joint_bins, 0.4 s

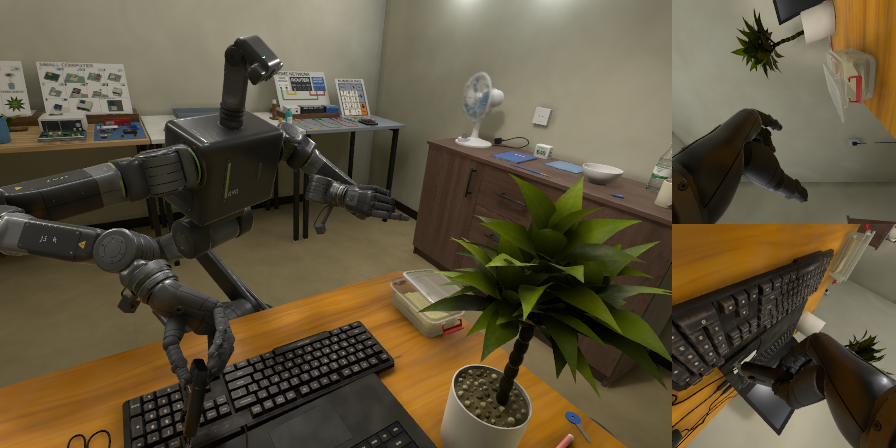R joints 117 99 -106 123 49 -34 -51, 526 -476 114, 74 -58 -34, 49 81 -33, 12, tips 16 33 124, 21 60 126, 4 60 125, -12 60 121, -27 56 110. L joints 65 25 -64 130 -28 -92 -1, 555 102 166, 78 57 -24, -62 70 -35, 66, tips 15 8 124, 16 -102 125, 6 -43 74, -10 -40 66, -21 -39 60. Torso joints 128. Base. Camera 871 -685 535, -48 76 -43, 83 56 6

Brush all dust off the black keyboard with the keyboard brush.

128 127 128 128 127 127 129 0 128 128 128 128 128 128 128 128 128 128 128 128 128 128 128 128 128 128 128 128 128 128 175 128 128 128 128 128 128 128 128 128 128 128 128 128 128 128 128 128 128 128
